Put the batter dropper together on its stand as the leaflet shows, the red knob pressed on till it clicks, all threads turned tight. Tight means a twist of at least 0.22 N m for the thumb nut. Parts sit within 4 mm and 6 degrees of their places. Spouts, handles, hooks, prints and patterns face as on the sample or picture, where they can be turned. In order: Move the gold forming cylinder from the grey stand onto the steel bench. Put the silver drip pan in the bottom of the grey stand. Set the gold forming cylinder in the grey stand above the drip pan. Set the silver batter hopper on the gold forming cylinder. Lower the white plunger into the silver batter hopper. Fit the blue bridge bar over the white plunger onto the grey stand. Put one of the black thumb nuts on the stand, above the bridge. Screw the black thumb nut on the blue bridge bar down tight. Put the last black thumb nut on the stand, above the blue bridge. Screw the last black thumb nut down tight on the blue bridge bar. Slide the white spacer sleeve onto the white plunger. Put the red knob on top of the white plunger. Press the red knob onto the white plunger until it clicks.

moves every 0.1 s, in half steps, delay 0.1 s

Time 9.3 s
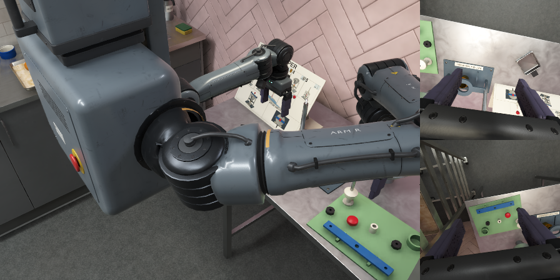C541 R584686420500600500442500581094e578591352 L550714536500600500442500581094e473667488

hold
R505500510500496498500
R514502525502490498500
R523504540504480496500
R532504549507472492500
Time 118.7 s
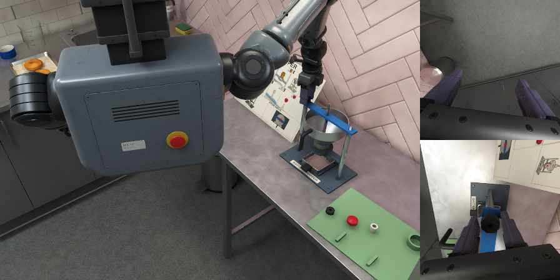C541 R585728564501600500547500588039e573598516 L383738586500600500401500483094e392691496

R500500500500432500500
R500500500500472502500
hold
R500500500500500500461
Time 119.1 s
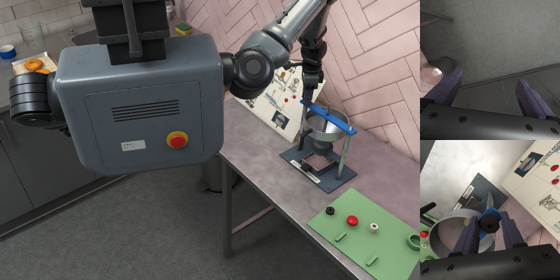C541 R585728564500600500508500600039e573598516 L383738586500600500401500483094e392691496

hold
hold
hold
hold
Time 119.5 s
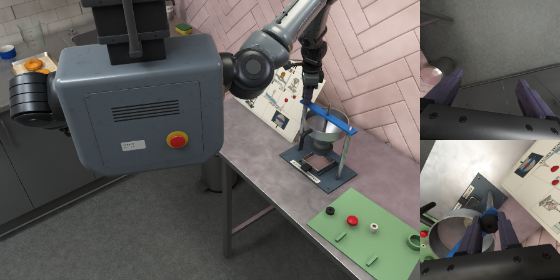C541 R585728564500600500508500600029e573598516 L383738586500600500401500483094e392691496

hold
R500500500500504500500
R500500500500536500500
R500500500500576500500e530516480
R500500500500598500500
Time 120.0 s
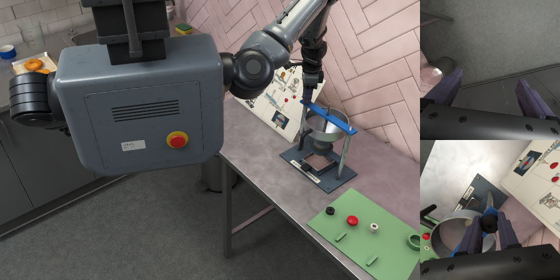C541 R585728564500600500527500596029e576600514 L383738586500600500401500483094e392691496

R500500500500604500500
R500500500500604500500
R500500500500602500500
R500500498500602500500
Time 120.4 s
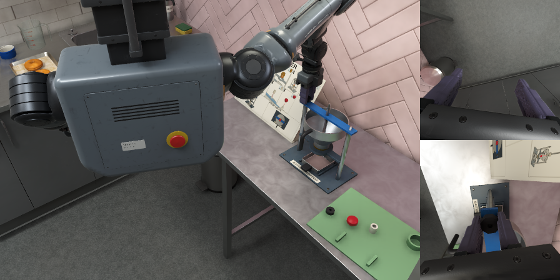C541 R585728564500600500587500549029e582605509 L383738586500600500401500483094e392691496

R500500498500604500500
R500500498500604500500
R500500500500602500500
R500500500500602500500
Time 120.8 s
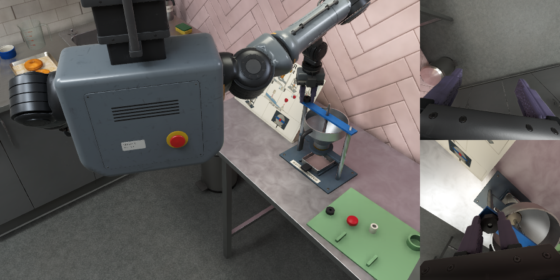C541 R585728564500600500596500473029e586610506 L383738586500600500401500483094e392691496

R498500500500604500500
R498500500500604500500
R498500500500602500500
R498500500500602500500
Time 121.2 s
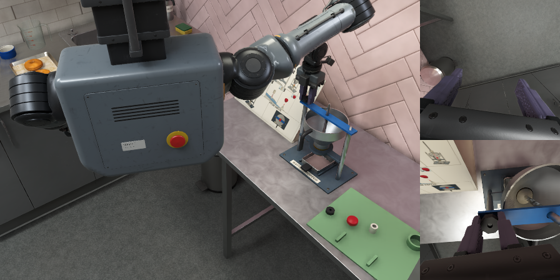C541 R585728564500600500549500413029e589614504 L383738586500600500401500483094e392691496

R498500500500604500500
R498500500500604500500e504510496
R498500500500602500500e502500496
R498500500500602500500e500500500
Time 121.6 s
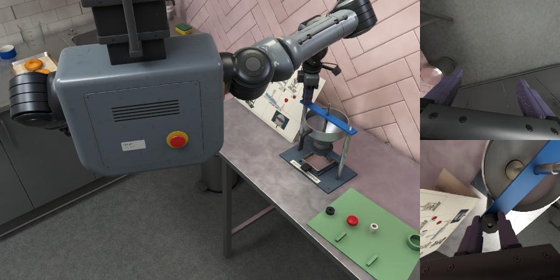C541 R585728564500600500474500404029e590617503 L383738586500600500401500483094e392691496

R498500500500604500500e500500500
R498500502500604500500e500500500
R498500502500604500500e500496498
R500500502500604500500e498498502
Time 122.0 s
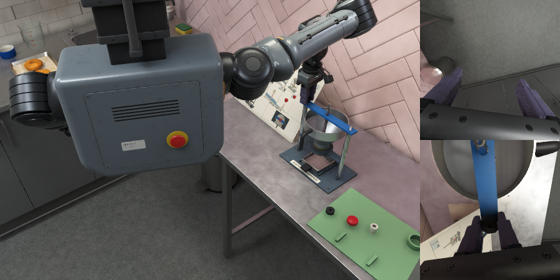C541 R585728564500600500413500450029e590617503 L383738586500600500401500483094e392691496

R500500502500602500500e500500500
R500500502500604500500e500498500
R500500502500604500500
R500500502500604500500
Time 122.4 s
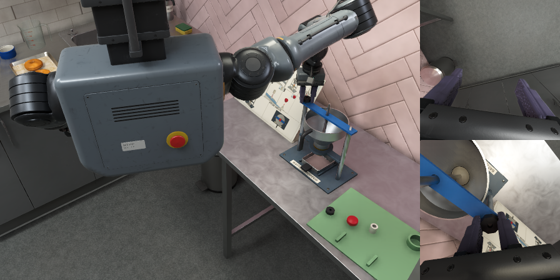C541 R585728564500600500403500526029e590617502 L383738586500600500401500483094e392691496

R500500502500600500500
R500500502500568500500
R500500502500528500500
hold
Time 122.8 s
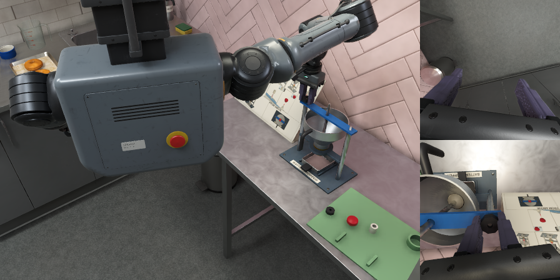C541 R585728564500600500435500576029e591619501 L383738586500600500401500483094e392691496

hold
R500500502500498500510
hold
hold
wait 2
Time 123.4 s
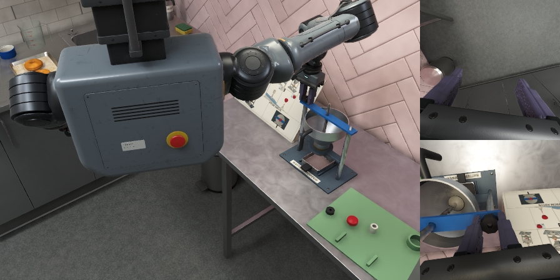C541 R585728564500600500436500577037e591619501 L383738586500600500401500483094e392691496

hold
R500500498500496500500
R500500498500464500500
R500500500500424500500
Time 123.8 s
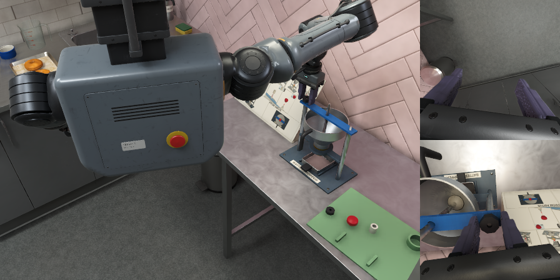C541 R585728564500600500427500569039e591618502 L383738586500600500401500483094e392691496

R500500500500402498500
R502500500500396498500
R502500500500396500500
R500500500500398500500
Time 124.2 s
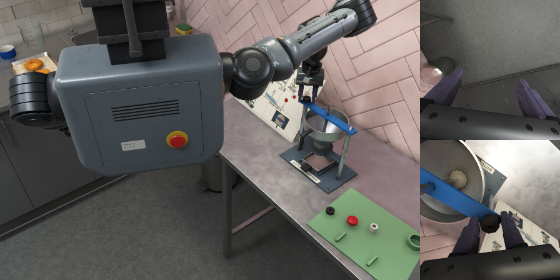C541 R585728564500600500400500499039e589615503 L383738586500600500401500483094e392691496

R500500500500398500500
R500500500500396500500
R500500500498396500500
R500500500500396500500
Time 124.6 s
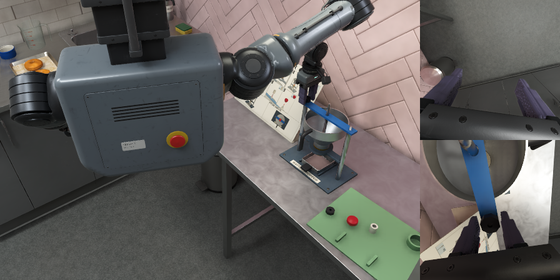C541 R585728564500600500430500429039e586610506 L383738586500600500401500483094e392691496

R500500500500398500500
R500500498500398500500
R498500500500396500500
R500500500500396500500
